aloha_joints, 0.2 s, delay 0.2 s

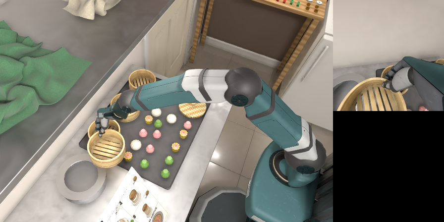R joints -14 44 83 21 57, 722 198 156, 3 52 -85, 83 -49 -27, 0, tips 15 40 124, 20 54 125, 5 56 125. Torso joints 691. Base. Camera 300 545 1016, 24 -54 -81, -87 -49 7
[-0.237, 0.773, 1.443, 0.359, 0.992, 0.00, 0.015, 0.040, 0.124, 0.020, 0.054, 0.125, 0.005, 0.056, 0.125, 0.691, 0.000, 0.000, 0.000]

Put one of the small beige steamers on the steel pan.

[-0.248, 0.793, 1.418, 0.366, 0.994, 0.00, 0.018, 0.055, 0.119, 0.020, 0.044, 0.121, 0.005, 0.051, 0.123, 0.691, 0.000, 0.000, 0.000]
